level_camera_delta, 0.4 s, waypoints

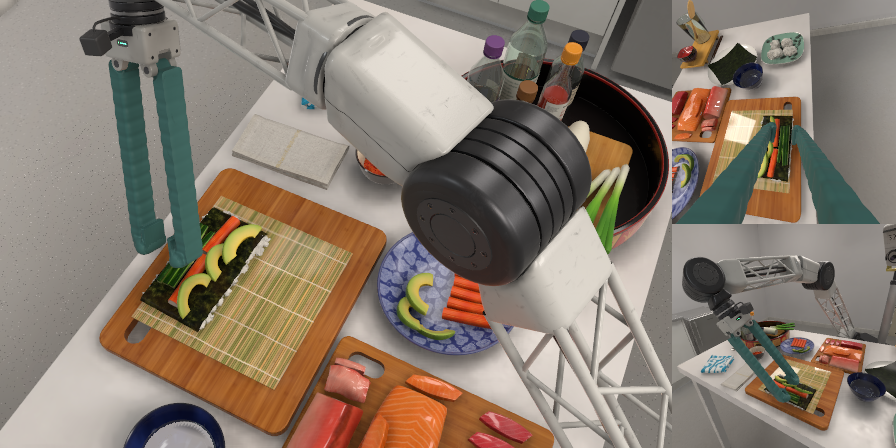R -244 814 498, -1 88 -48, -84 25 48, 42. Camera 904, 0 84 54, 100 0 0

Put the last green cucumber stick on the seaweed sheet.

R510500514480504499504
